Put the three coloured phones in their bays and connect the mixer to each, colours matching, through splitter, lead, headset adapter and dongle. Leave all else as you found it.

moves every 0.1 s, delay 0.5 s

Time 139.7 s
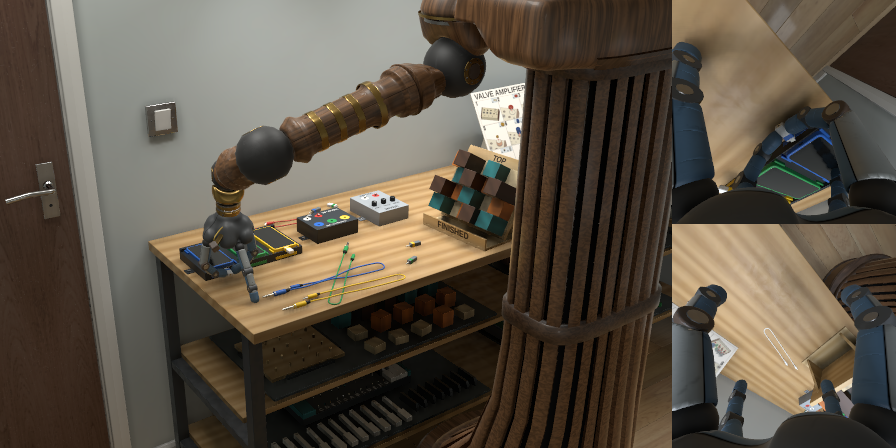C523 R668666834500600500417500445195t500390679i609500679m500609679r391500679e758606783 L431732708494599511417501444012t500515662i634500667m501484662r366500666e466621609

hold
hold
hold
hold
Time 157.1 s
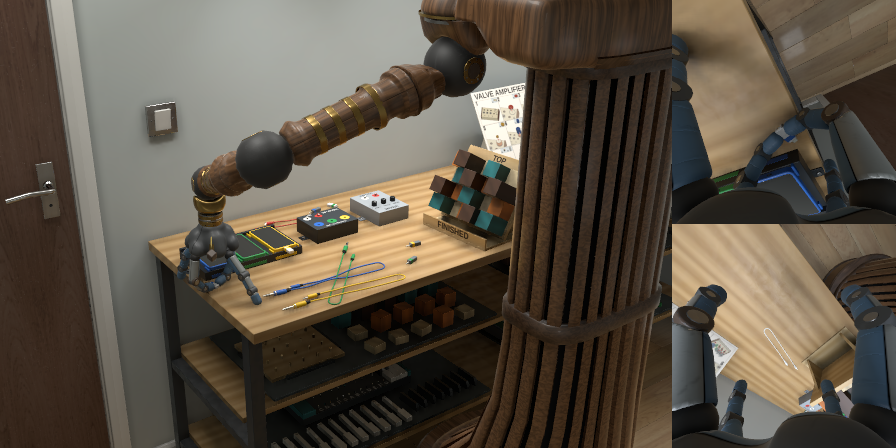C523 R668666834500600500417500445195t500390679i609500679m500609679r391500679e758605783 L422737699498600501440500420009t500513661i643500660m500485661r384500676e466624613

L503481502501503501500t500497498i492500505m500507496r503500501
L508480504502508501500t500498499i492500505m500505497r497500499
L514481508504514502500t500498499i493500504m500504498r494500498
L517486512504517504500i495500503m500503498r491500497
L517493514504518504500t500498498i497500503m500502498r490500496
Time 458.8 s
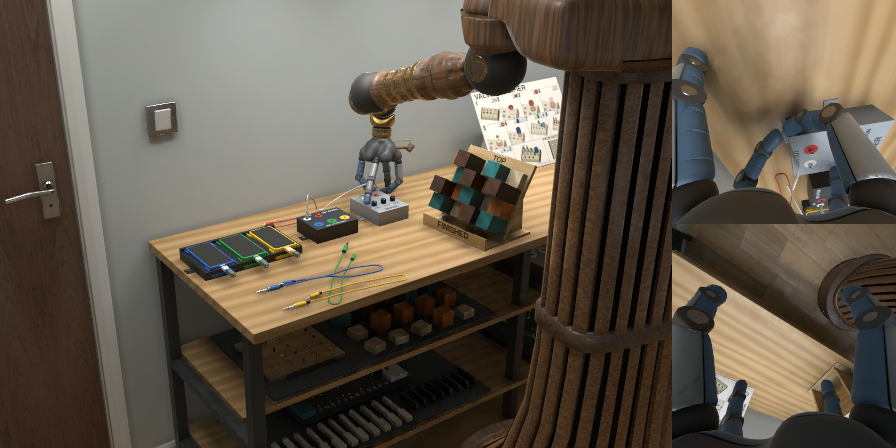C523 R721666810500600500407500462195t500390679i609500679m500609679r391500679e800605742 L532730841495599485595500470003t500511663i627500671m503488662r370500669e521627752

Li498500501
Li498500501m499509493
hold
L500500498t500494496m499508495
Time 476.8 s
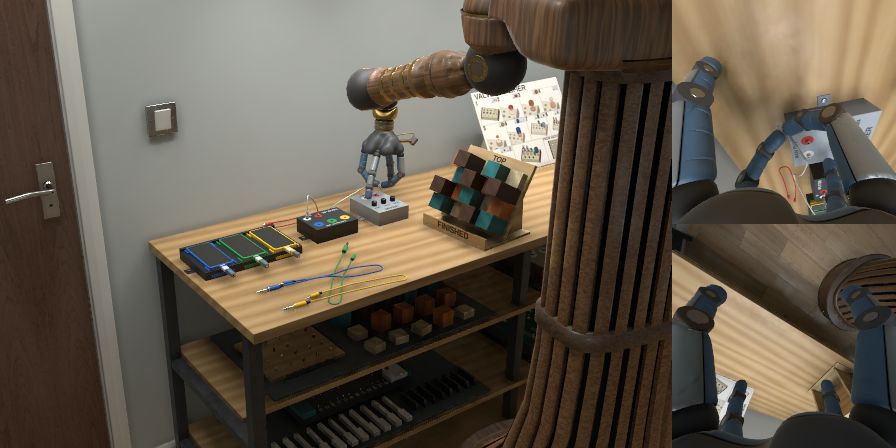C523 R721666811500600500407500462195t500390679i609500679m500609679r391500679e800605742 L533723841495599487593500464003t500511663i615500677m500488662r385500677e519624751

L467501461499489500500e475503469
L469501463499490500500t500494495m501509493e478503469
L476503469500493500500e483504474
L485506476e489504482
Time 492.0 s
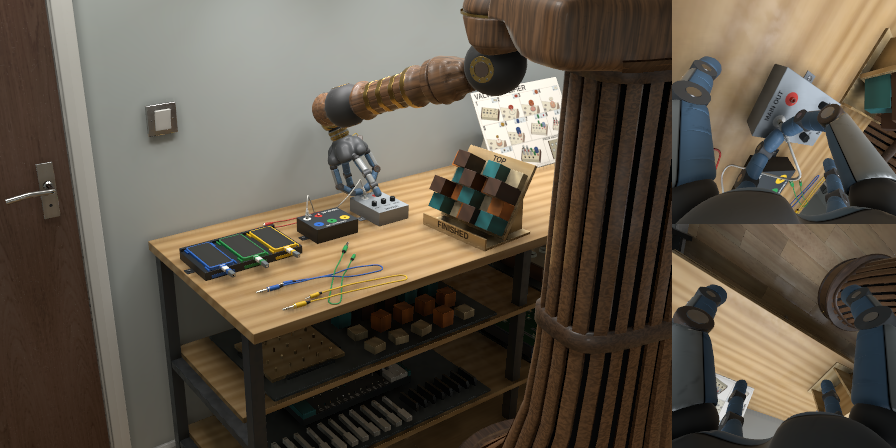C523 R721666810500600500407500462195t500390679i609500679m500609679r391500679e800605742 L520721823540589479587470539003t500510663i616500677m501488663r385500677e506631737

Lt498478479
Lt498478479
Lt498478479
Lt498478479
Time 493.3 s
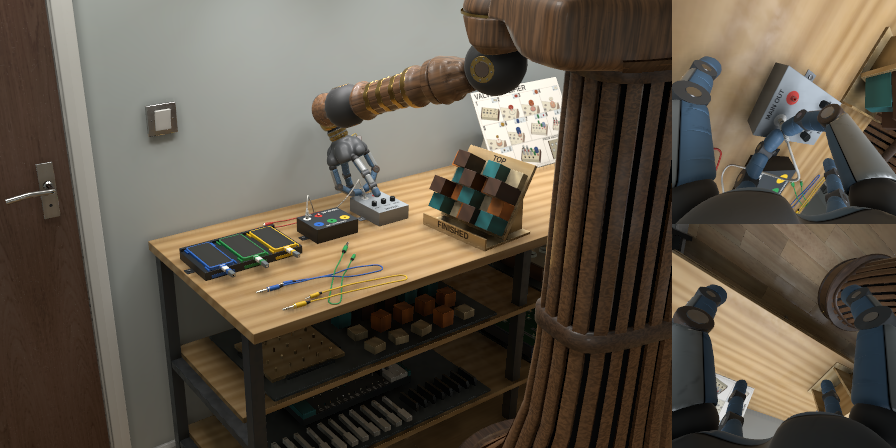C523 R721666810500600500407500462195t500390679i609500679m500609679r391500679e800605742 L520721822540589479587470539003t500510663i616500677m501488664r385500677e505631737

Lt498478478
Lt498478479m498534461
Lt498478479
Lt498478479
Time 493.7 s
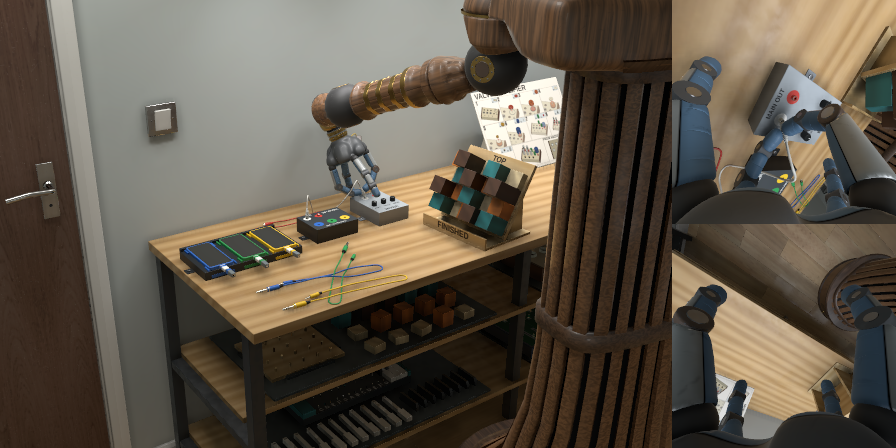C523 R722666810500600500407500462195t500390679i609500679m500609679r391500679e800605742 L519721822540589479587470539003t500510663i616500677m503488664r385500677e505632736

L497501498500500502500t498478479
L499501498499500505500t498479479m497535461
L500501498498499508500t498479479
L500500499498499509500t498479479
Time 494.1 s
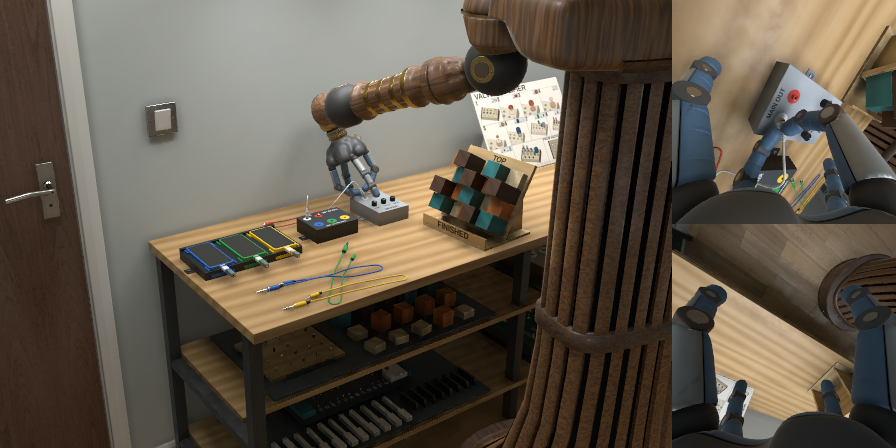C523 R721666810500600500407500462195t500390679i609500679m500609679r391500679e800605742 L519721822540589479587470539002t500510663i616500677m506488664r385500677e505632736

L501500499498500509500t499479480
L501501499498500509500t499479480
L501501499497499509500t499479480
L501501499497500509500t499479480
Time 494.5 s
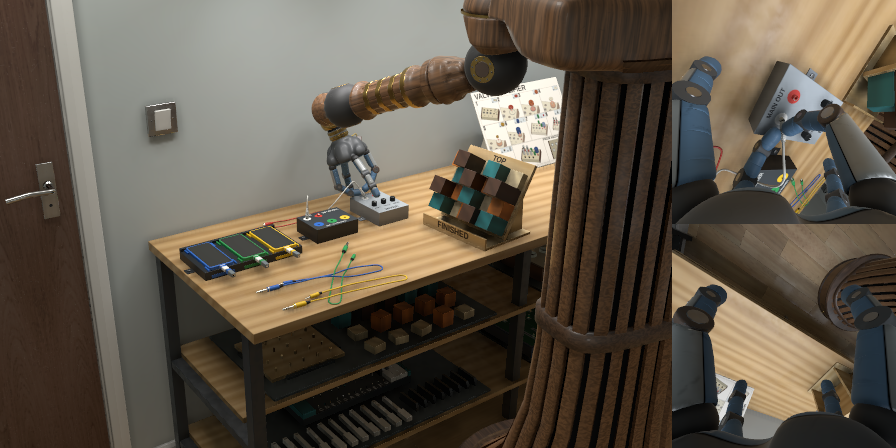C523 R721666810500600500407500462195t500390679i609500679m500609679r391500679e800605742 L519721822537590479588473539002t500510662i616500677m506488664r385500677e505631736

L502502499498500509500e506493509
L502502499498500508500
L502502499498500507500
L502503499499500505500t499479480m496535461
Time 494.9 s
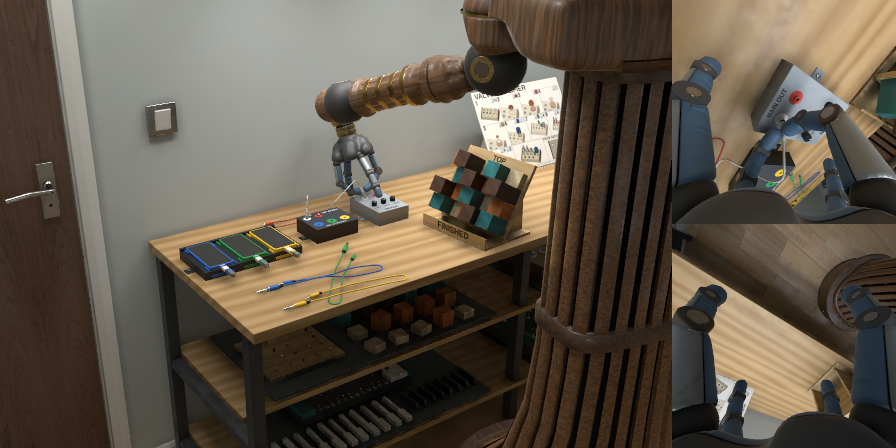C523 R721666810500600500407500462195t500390679i609500679m500609679r391500679e800605742 L520721822526594476590485540003t500510662i616500677m506488664r385500677e505629737

L501503499499500503500
hold
hold
hold
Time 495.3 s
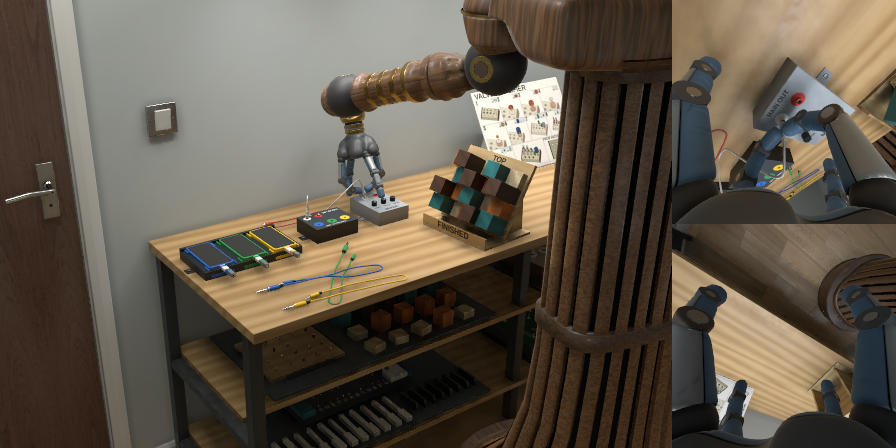C523 R721666810500600500407500462195t500390679i609500679m500609679r391500679e800605742 L520721822514595473591498541003t500510662i616500677m506488664r385500677e507626740

hold
hold
L501503498499500503500m495535460
L502503498499500506500
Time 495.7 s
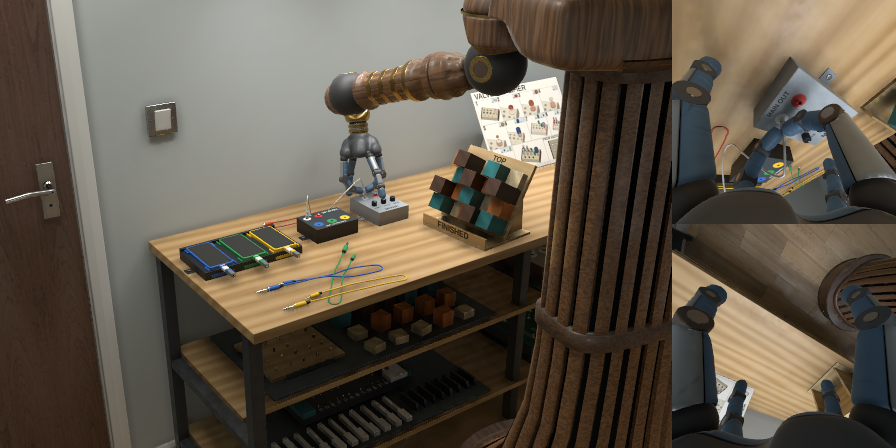C523 R721666810500600500407500462195t500390679i609500679m500609679r391500679e800605742 L520721822509595471591503541003t500510662i616500677m505487664r385500677e508625742

L502503499498500507500
L502503499498500506500
L501504498498500504500
L500505498
L500506498
hold
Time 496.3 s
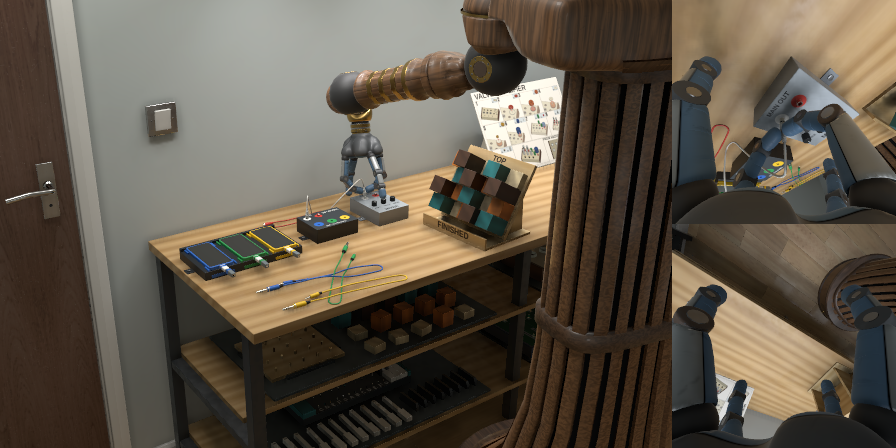C523 R721666810500600500407500462195t500390679i609500679m500609679r391500679e800605742 L521722822505595470591508541003t500510662i616500677m505487664r385500677e509625743

hold
Lm494535460
hold
hold
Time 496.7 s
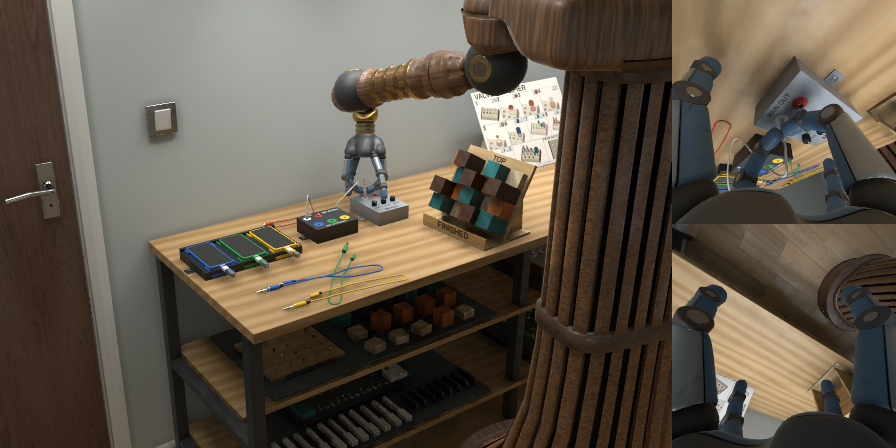C523 R722666810500600500407500462195t500390679i609500679m500609679r391500679e800605742 L521722822500595468590514541003t500510662i616500677m505487664r385500677e511624745

hold
hold
L500507498501500499500t500478479m493537457
L499508498502500497500t500477478m493537456
L499509497502500497500t501477478
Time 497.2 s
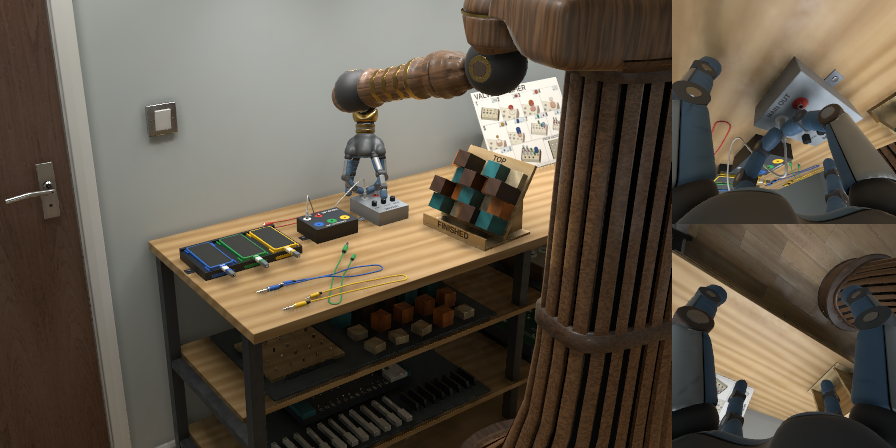C523 R721666810500600500407500462195t500390679i609500679m500609679r391500679e800605742 L521722822500595468590514541003t500510662i616500677m505487664r385500677e511625745

L499510497501500497500t500476475m496536459
L500510496
L500509496
L500508496
hold
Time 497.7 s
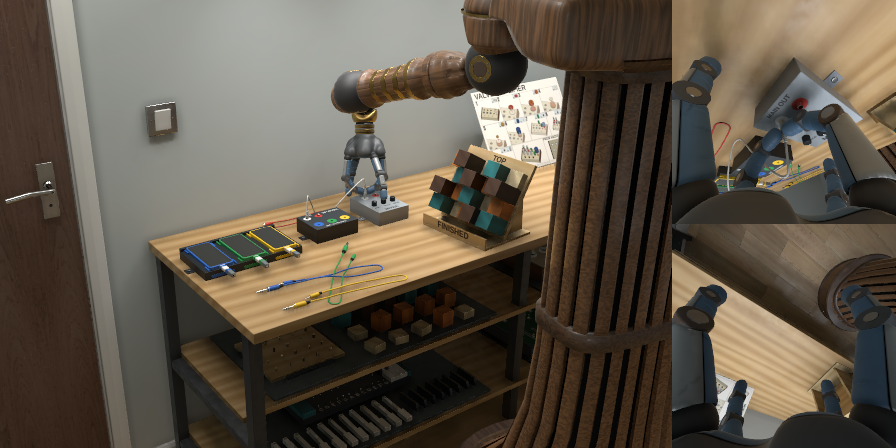C523 R722666810500600500407500462195t500390679i609500679m500609679r391500679e800605742 L521722823502595469591512541003t500510663i616500677m504487664r385500677e510625744

hold
L500503495t500481483m499530471
L500499495t500493495m500512492
L500498495t500501500m499500500
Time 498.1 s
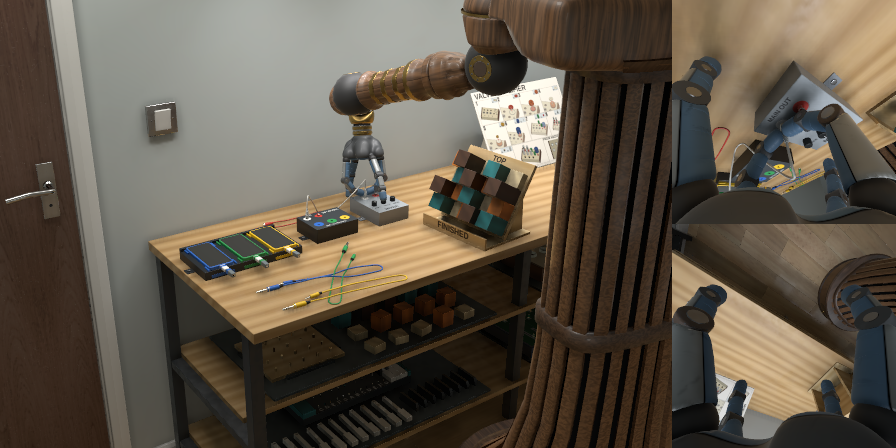C523 R721666810500600500407500462195t500390679i609500679m500609679r391500679e800605742 L521723823504595470591509541003t500509662i616500677m501487664r385500677e510626744

Lm500499500
Lt500502499m499497500
Lt500502499m499497500
Lt500506500i507500497m499494500r493500497
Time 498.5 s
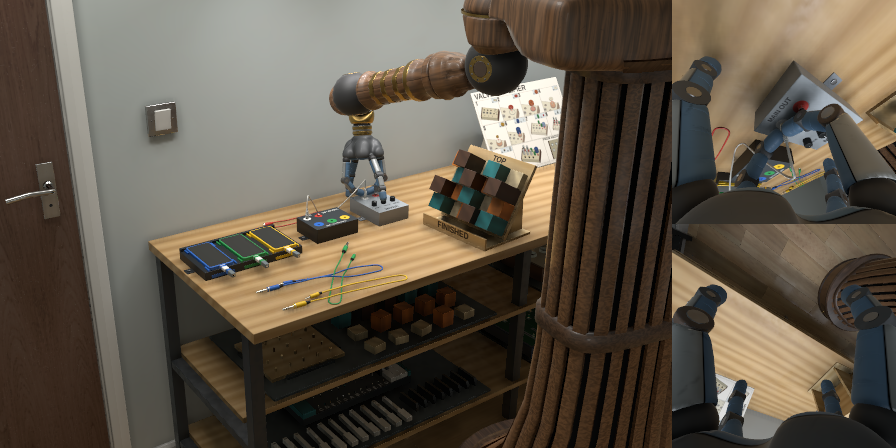C523 R721666811500600500407500462195t500390679i609500679m500609679r391500679e800605742 L521723823504595470591509541003t500510662i616500677m501487664r385500677e510626744

Lt500511500i518500490m499492499r481500490
Lt500509500i520500489m499494499r482500490
Lt500504501i520500487r484500490
L500499499i513500491r487500490
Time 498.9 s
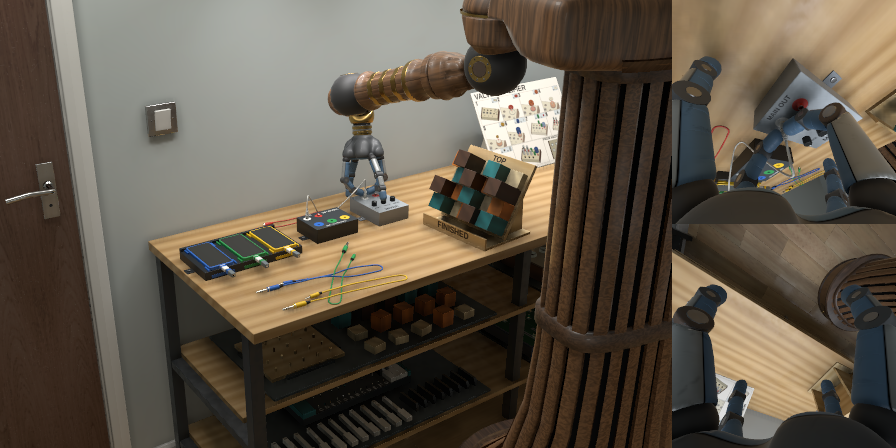C523 R721666810500600500407500462195t500390679i609500679m500609679r391500679e800605742 L521723822504595470591509541007t500512662i616500677m502486664r385500677e509626743

L500497499i509500493r489500492
L500494499i505500496r492500494e502495504
L500489498e499492503
L499482498r499500499
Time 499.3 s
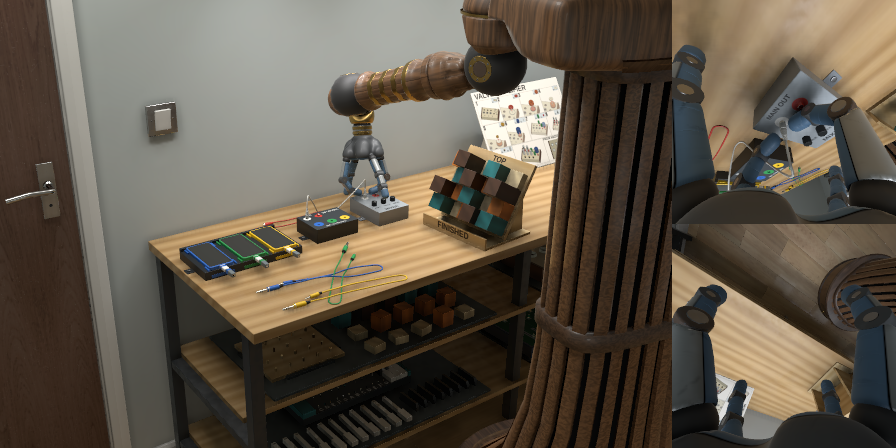C523 R721666811500600500407500462195t500390679i609500679m500609679r391500679e800605742 L521723822504595470591509541024t500522662i633500667m500479663r368500668e509626743

L499476499i501500499
L499472499
L499470496500502499500r498500498
L500472492500505498500e491486495
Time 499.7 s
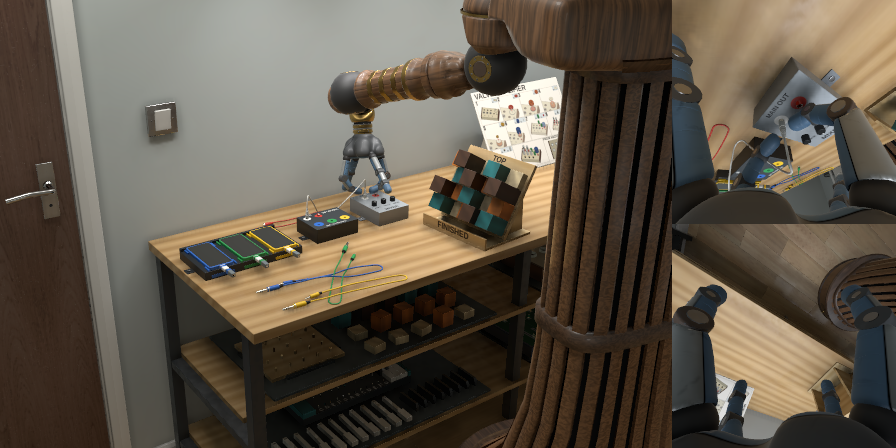C523 R721666810500600500407500462195t500390679i609500679m500609679r391500679e800605742 L521721822504595470591509541024t500522663i645500659m500478663r355500658e509625743

L498477482501511497500i502500498e484488488
L496483473502518495500e478492478
L495489463502524493500e474496469
L494492457502528492500e473498463
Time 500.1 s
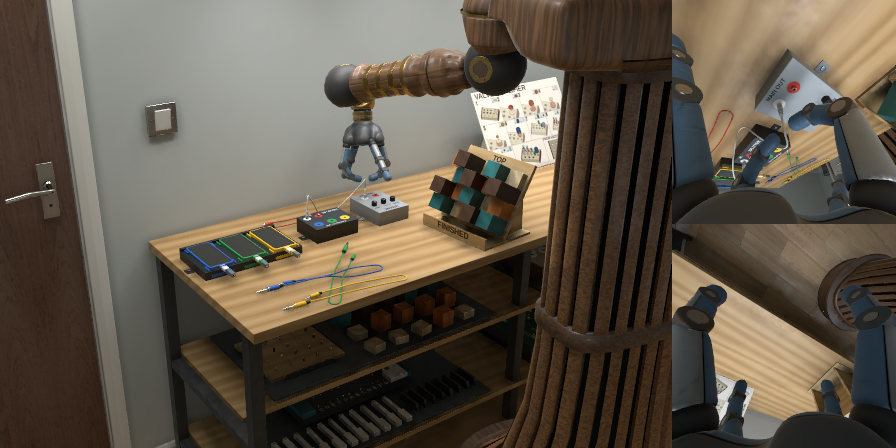C523 R721666810500600500407500462195t500390679i609500679m500609679r391500679e800605742 L521711822504595470591509540024t500522663i645500659m500478663r356500660e506620742

L494494454502530491500e474499460
L494494454502531491500e476499458
L494494454502531491500i503500497e479499459
L494494455502531491500e481497459
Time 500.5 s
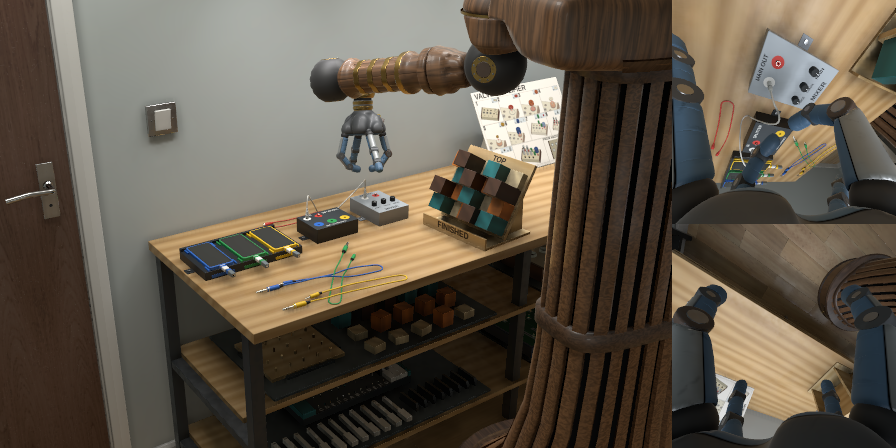C523 R721666811500600500407500462195t500390679i609500679m500609679r391500679e800605742 L520701814503596472598503520024t500522663i644500659m500478663r356500660e497615734

L494495455502531492500e483496459
L494495454502531493500e485495458
L494494454502531493500
L494494455502531493500
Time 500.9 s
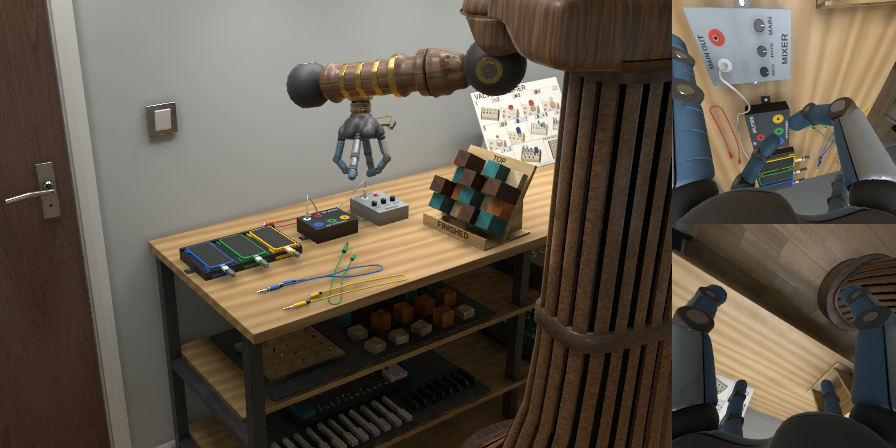C523 R721666810500600500407500462195t500390679i609500679m500609679r391500679e800606742 L517699794502597476596491473024t500522663i644500660m500478663r356500660e484613715

L494494455502531494500
L494494456502531494500e493490458
L491495464502531494500e495489463
L486496475502531494500e497490471
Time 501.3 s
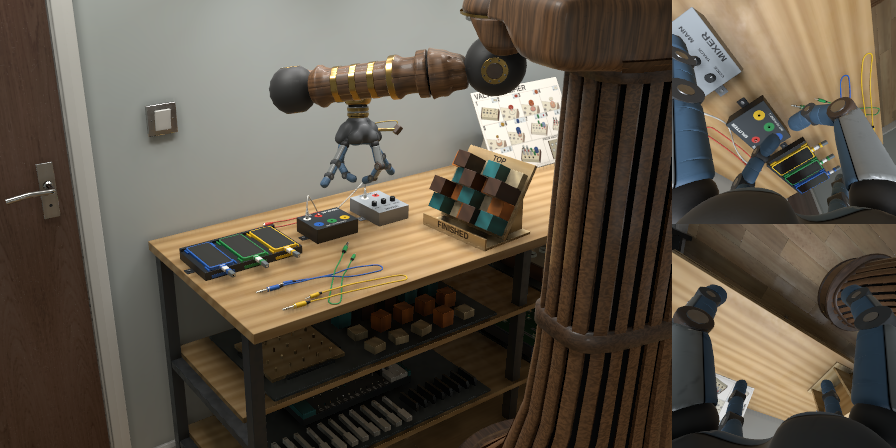C523 R721666810500600500407500462195t500390679i609500679m500609679r391500679e800606742 L515696774502598479571484431024t500522663i644500660m500478663r356500660e476611695

L480498493502531494500
L474498510502532495500
L469499522502532496500
L467499527502531497500e500495518
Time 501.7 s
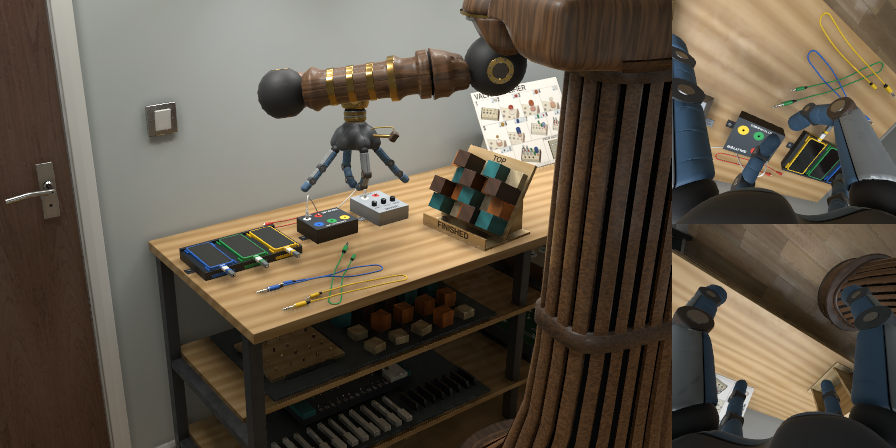C523 R721666810500600500407500462195t500390679i609500679m500609679r391500679e800606742 L512693755501599483529483406024t500522663i644500660m500478663r356500660e471608675

L467499528503531497500e500493518
L467499528504531497500e501496520
L467499528504531498500e501497519
L467499528504532498500
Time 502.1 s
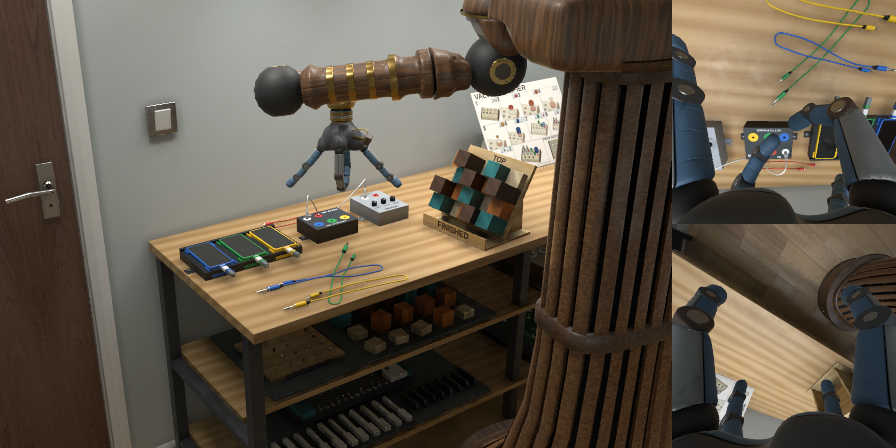C523 R721666810500600500407500462195t500390679i609500679m500609679r391500679e800606743 L502692755502599486479486403024t500522663i644500660m500478663r356500660e470605666

L466499529503532498500
L467501528503531499500
L470508526504531499500e504502523
L472515524504532500500
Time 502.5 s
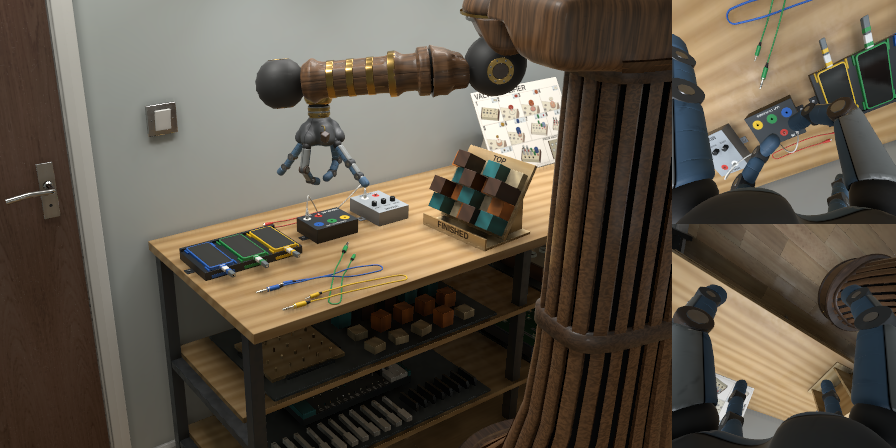C523 R721666810500600500407500462195t500390679i609500679m500609679r391500679e800605742 L487692768502599488436493424024t500522663i644500660m500478663r356500660e470602674

L475523521504532500500
L478530518503532500500
L479534517503531501500e509519521
L479535517504531501500e509517522
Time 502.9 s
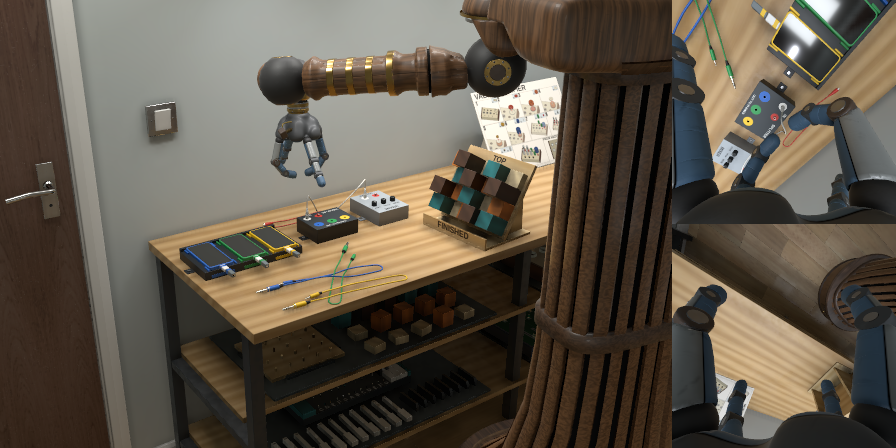C523 R721666810500600500407500462195t500390679i609500679m500609679r391500679e800606742 L473693781502600491407499463024t500522663i644500660m500478663r356500660e471603683

L480534517504531501500
L482534516503529501500
L485530513503523501500
L490525508502516501500
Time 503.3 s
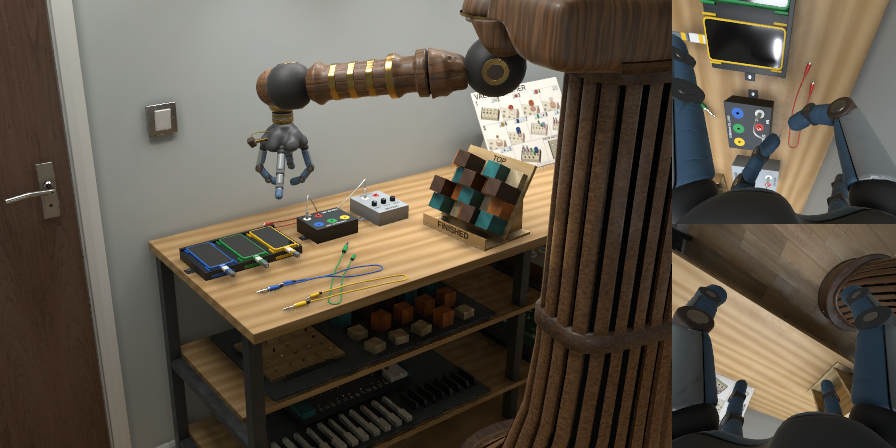C523 R721666810500600500407500462195t500390679i609500679m500609679r391500679e800606742 L462704791501600495401502513024t500522663i644500660m500478663r356500660e474608693

L495517503501509501500
L499510501501503501500
hold
L500501499
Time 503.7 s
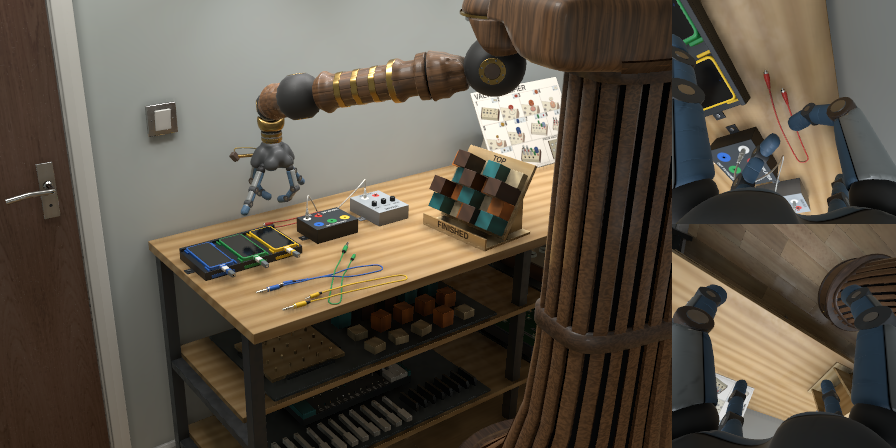C523 R721666810500600500407500462195t500390679i609500679m500609679r391500679e800606742 L453719799501600499416501555024t500522663i644500660m500478663r356500660e479617702

hold
hold
hold
hold
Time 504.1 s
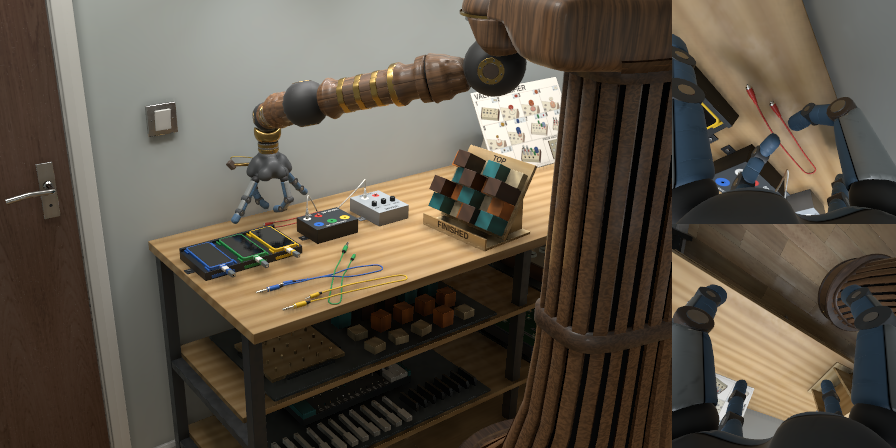C523 R721666810500600500407500462195t500390679i609500679m500609679r391500679e800606742 L451726801500600500424500565024t500522663i644500660m500478663r356500660e482622707

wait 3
L497502496500503500500
L494505493500506500500
L492507490500508500500e501502500
L491509490500508500500e502503502
L493511492500506500500
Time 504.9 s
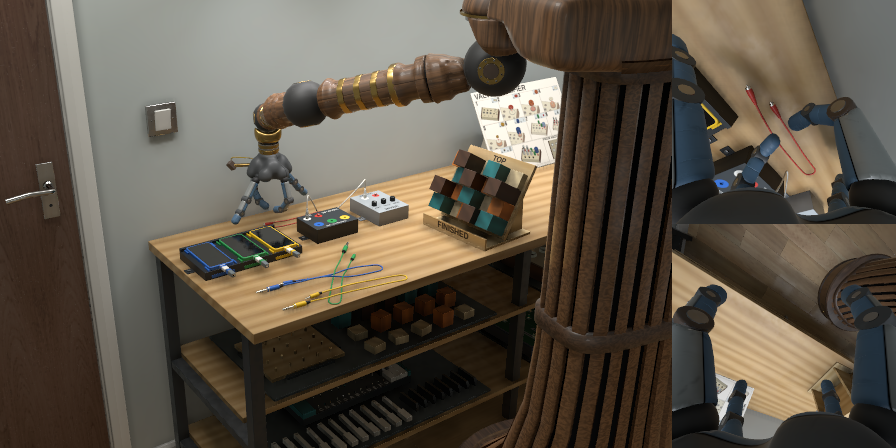C523 R721666810500600500407500462195t500390679i609500679m500609679r391500679e800606742 L451726801500600500423500564024t500522663i644500660m500478663r356500660e482622707

L497512496
L500512498
L501512499
L500508499
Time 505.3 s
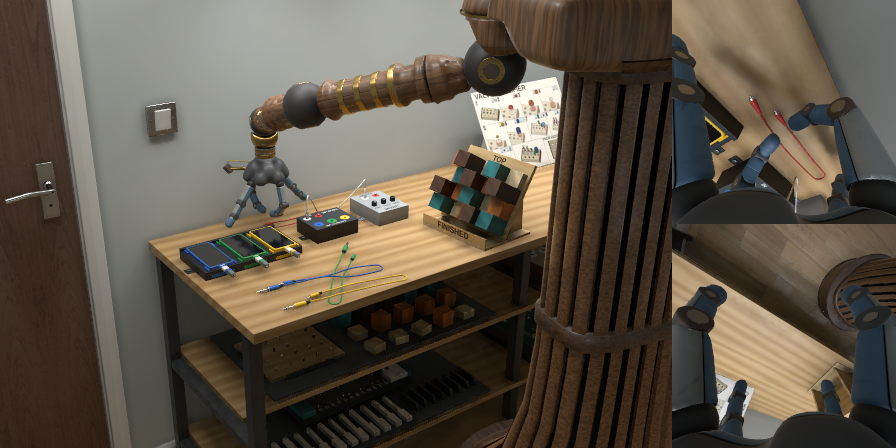C523 R721666810500600500407500462195t500390679i609500679m500609679r391500679e800606742 L448729798500600500430500571024t500522663i644500660m500478663r356500660e482623706

L500503499
L500501498
hold
hold
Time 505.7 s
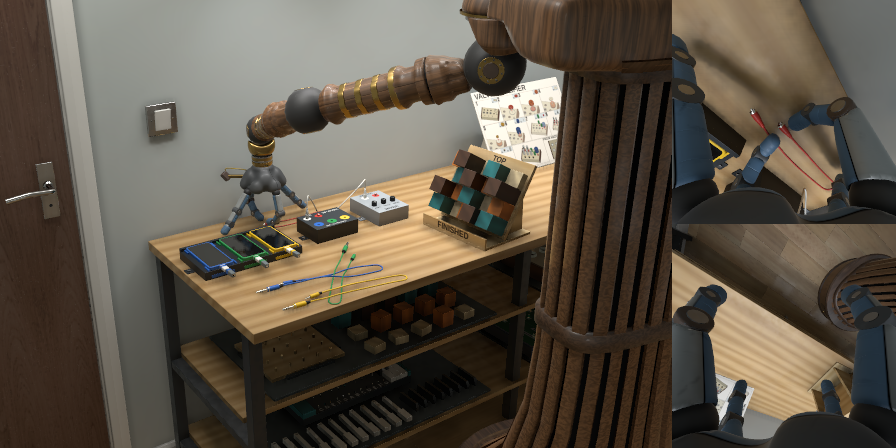C523 R721666810500600500407500462195t500390679i609500679m500609679r391500679e800606742 L447735797500600500433500574024t500522663i644500660m500478663r356500660e483626706

hold
hold
L500500499
L500501499m501500501
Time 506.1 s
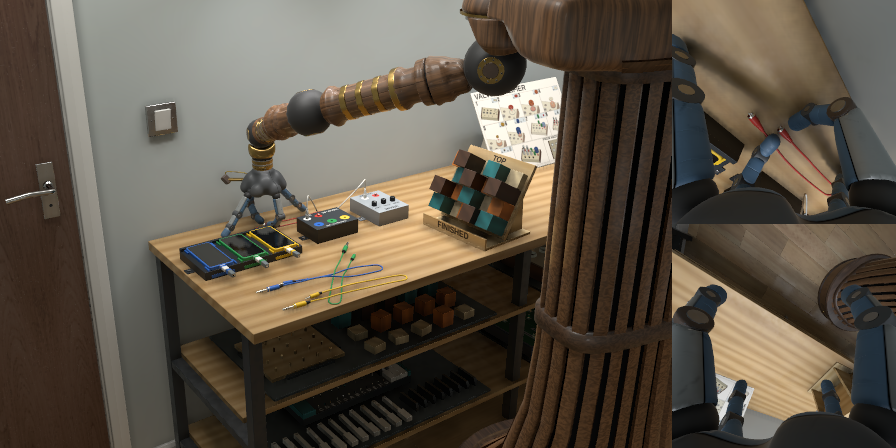C523 R721666810500600500407500462195t500390679i609500679m500609679r391500679e800605742 L446737797500600500432500574024t500522663i644500660m500478662r356500660e484627707

Lt500495500i502500498m500504501r498500498
hold
Lt500495500m500505500
Lt500495500m500505500
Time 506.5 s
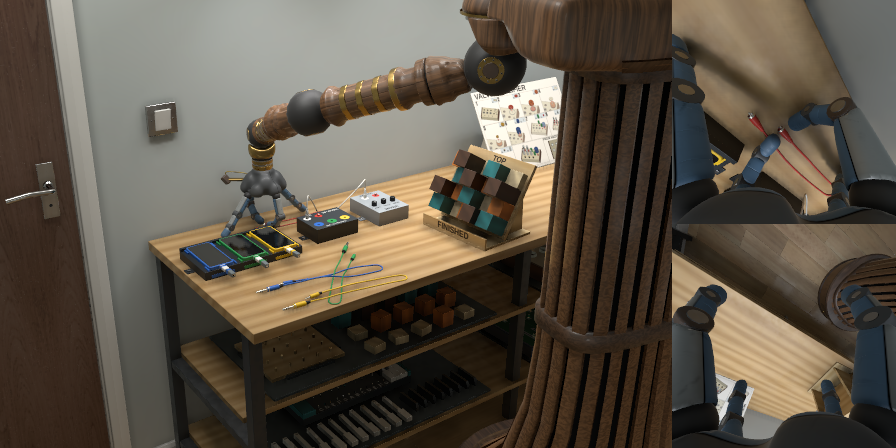C523 R721666810500600500407500462195t500390679i609500679m500609679r391500679e800606742 L446737797500600500432500574024t500521663i644500660m500478662r356500660e484627707

L500502499t500495500m500505500
Lt500495500m500505500
Lt500495500m500505500
Lt500498499m500503498
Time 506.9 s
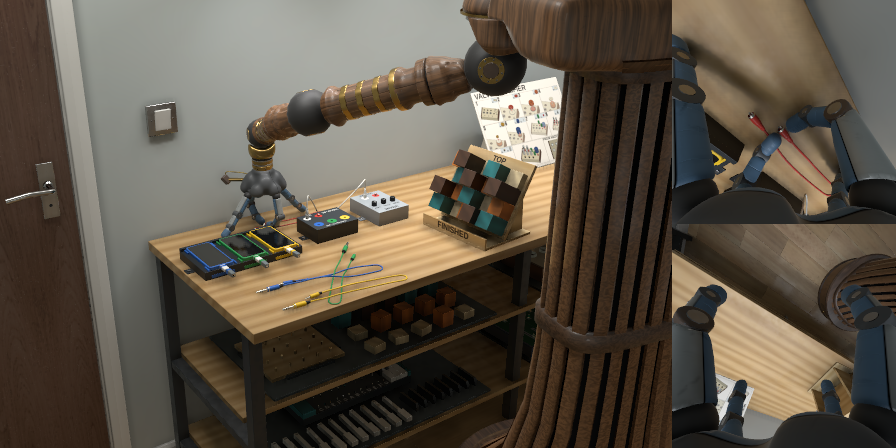C523 R721666810500600500407500462195t500390679i609500679m500609679r391500679e800605742 L446737797500600500432500574016t500517663i643500661m500481663r357500660e484628707

L501503500t500495496i500500499m500509494r501500500
Lt500491492i496500503m500515489r504500503
L501502499t500490493i493500505m500515489r507500506
Lt500493495i494500505m500511493r506500505
